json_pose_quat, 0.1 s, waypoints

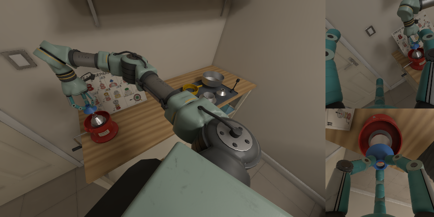R 621 -142 240, 0 -1 -100, -92 38 -1, 21, tips 0 -17 146, 16 10 146, -16 10 146. L 441 187 518, 80 -60 -9, -59 -80 3, 142, tips 0 82 147, 71 -41 147, -71 -41 147. Base. Head -52 45. Camera 77 -62 618, 43 -56 -71, -79 -62 0
{"right": {"position": [0.621, -0.142, 0.240], "rotation": [0.001, 0.555, -0.832, 0.004], "gripper": 0.021, "thumb": [0.000, -0.017, 0.146], "index": [0.016, 0.010, 0.146], "middle": [-0.016, 0.010, 0.146]}, "left": {"position": [0.441, 0.187, 0.518], "rotation": [0.223, 0.705, -0.221, 0.636], "gripper": 0.142, "thumb": [0.000, 0.082, 0.147], "index": [0.071, -0.041, 0.147], "middle": [-0.071, -0.041, 0.147]}, "base": [0.000, 0.000, 0.000], "head": [-0.906, 0.787]}

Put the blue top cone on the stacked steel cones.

{"right": {"position": [0.621, -0.143, 0.236], "rotation": [-0.001, 0.554, -0.832, 0.005], "gripper": 0.006, "thumb": [0.000, -0.009, 0.142], "index": [0.006, 0.004, 0.141], "middle": [-0.005, 0.003, 0.141]}, "base": [0.001, 0.001, 0.000], "head": [-0.905, 0.787]}
